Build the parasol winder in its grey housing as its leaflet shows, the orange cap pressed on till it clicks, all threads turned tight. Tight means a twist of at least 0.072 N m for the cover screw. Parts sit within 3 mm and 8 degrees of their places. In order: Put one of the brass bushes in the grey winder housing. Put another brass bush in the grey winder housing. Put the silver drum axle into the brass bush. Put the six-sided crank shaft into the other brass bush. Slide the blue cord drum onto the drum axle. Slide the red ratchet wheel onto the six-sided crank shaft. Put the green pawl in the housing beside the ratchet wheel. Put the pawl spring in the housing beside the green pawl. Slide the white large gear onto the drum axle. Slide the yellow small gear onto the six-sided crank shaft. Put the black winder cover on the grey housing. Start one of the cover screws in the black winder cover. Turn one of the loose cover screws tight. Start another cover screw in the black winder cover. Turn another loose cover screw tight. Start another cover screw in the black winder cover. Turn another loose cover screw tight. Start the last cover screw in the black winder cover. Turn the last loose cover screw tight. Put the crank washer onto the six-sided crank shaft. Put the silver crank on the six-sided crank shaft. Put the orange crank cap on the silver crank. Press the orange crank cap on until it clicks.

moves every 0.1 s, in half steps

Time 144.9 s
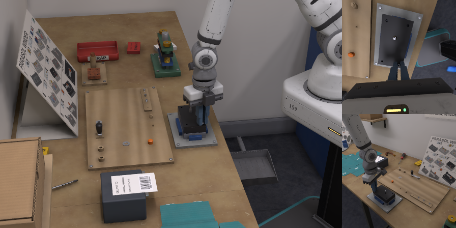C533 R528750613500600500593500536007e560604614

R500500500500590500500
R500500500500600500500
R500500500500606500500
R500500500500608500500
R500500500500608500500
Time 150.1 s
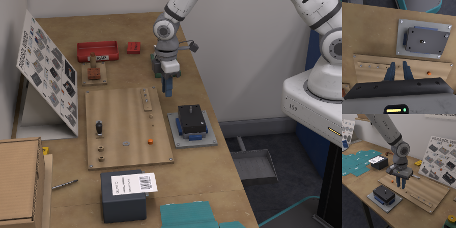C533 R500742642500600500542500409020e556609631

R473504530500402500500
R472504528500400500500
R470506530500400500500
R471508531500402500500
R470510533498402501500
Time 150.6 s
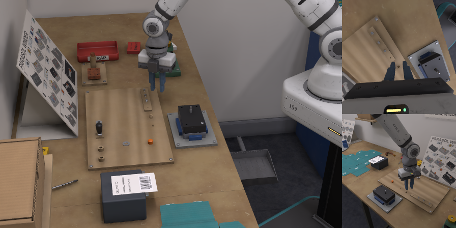C533 R493743650500600500598500478020e552615635

R470514533498400501500
R468518534500402500500
R471524531500410500500
R476528525498420501500
R486528517500436503500
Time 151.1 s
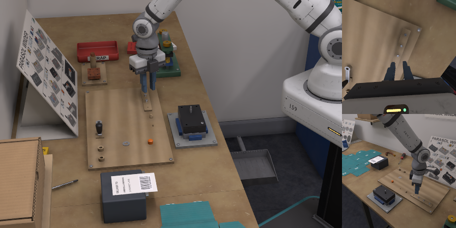C533 R485749659501600499580500559020e546623640

R492526509501452502500
R495522504500466500500
R498516501500478500500
R500510500
R500506500
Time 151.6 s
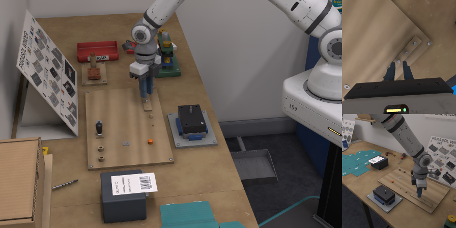C533 R484754660500600500560500580020e544627641

R500502500500500500500
R500500500
hold
hold
hold
R500510500
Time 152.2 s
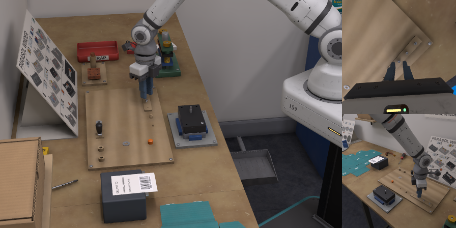C533 R484755660500600500560500580020e543628641

R500518500
R500520500
R500516500
R500510500
R500506500
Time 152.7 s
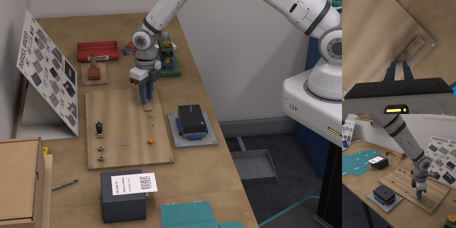C533 R483759660500600500560500580020e542630642

hold
hold
R500500500500500500496
hold
hold
R500500500500500500496
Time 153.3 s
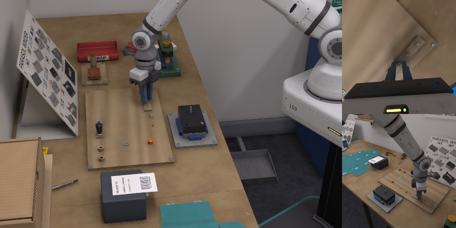C533 R483759660500600500560500580013e542631642

hold
R500500500500500500497
hold
R502500499500500500497
hold
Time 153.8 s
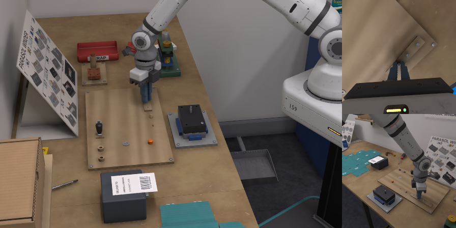C533 R483759660500600500560500580008e542631642

hold
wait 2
R500482500
R503464497
R512442490
R526430478
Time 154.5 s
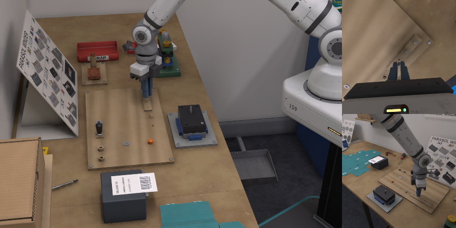C533 R485752659500600500560500580008e545625641

R546432462
R565446447
R574466439
R577480437
R573496440
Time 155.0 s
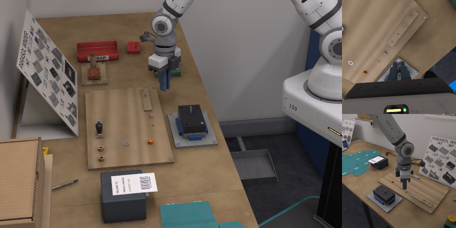C533 R501740645500600500560500580008e557608632

R562506446
R548518461
R532522473
R517524486
R506520495
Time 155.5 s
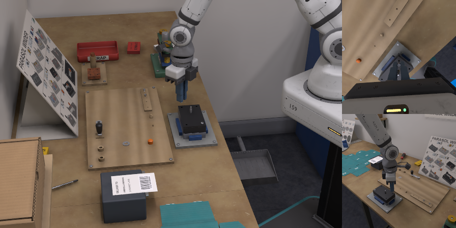C533 R513744636500600500560500580008e559606628

R502512499
R500506500
R500504500
hold
hold
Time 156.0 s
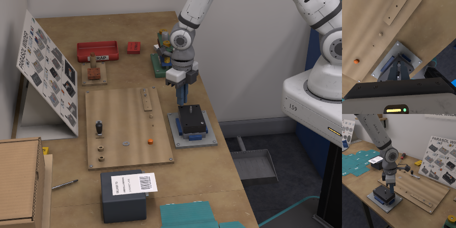C533 R513746635500600500560500580008e558607628

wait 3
R500502500
R500506500
R500508500
R500506500
R500506500
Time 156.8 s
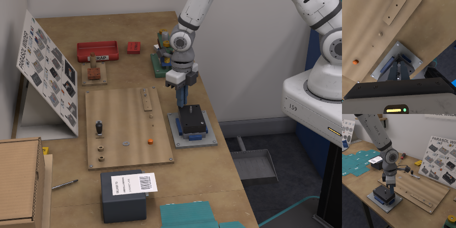C533 R513748635500600500560500580008e557608628

hold
R500504500
R500504500
R500506500
R500506500
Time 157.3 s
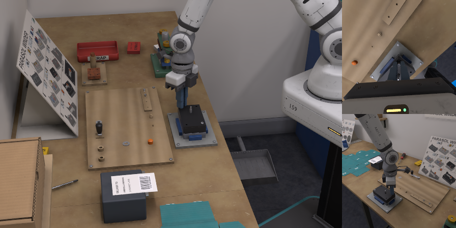C533 R513749635500600500560500580008e556609628

R500504500
R500502500
hold
hold
R500502500500532500500
R500502500500566500500
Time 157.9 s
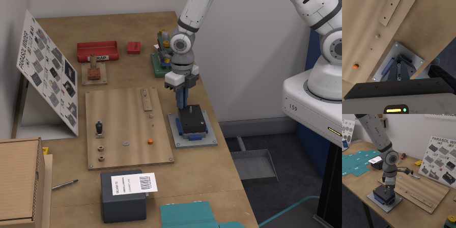C533 R513750635500600500572500569008e556609628

R500502500500590500500
R500502500501600502500
R500502500503604500500
R500502500502606499500
R500502500500606500500
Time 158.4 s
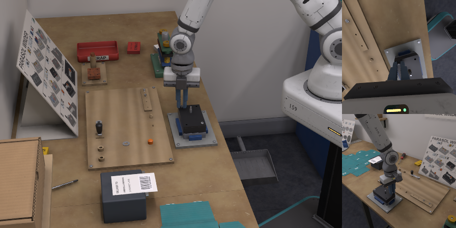C533 R513750635500600500599500484008e556609628

R500502500500606500500
R500502500500606500500
R500502500500606500500
R500502500500606500500
R500502500500606500500
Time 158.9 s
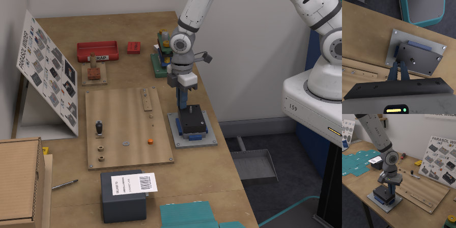C533 R513750635500600500541500409008e556609628

R500502500502606499500
R500502500502606499500
R500502500500606500500
R500502500500606500500
R500502500500604500500
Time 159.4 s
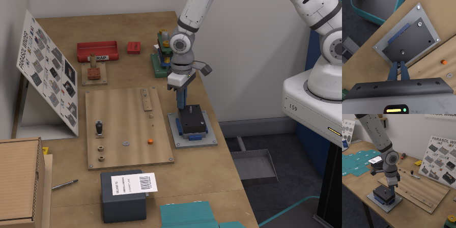C533 R513750636500600500447500415008e556609628

R500502500501604502500
R500502500501606502500
R500502500500606500500
R500502500500606500500
R500502500500604500500
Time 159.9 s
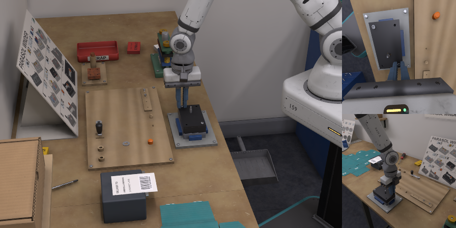C533 R513750636500600500400500496008e556609628

R500502500500604500500
R500502500502606499500
R500502500502606499500
R500502500500604500500
R500502500501604502500
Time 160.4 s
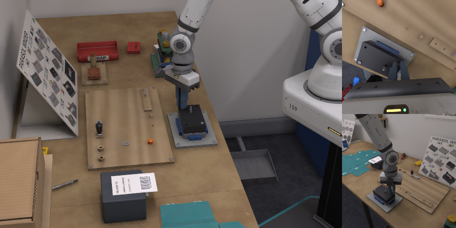C533 R513750636500600500441500581008e556609628

R500502500501602502500
R500502500500586500500
R500502500500564500505
R500502500500536500500
hold
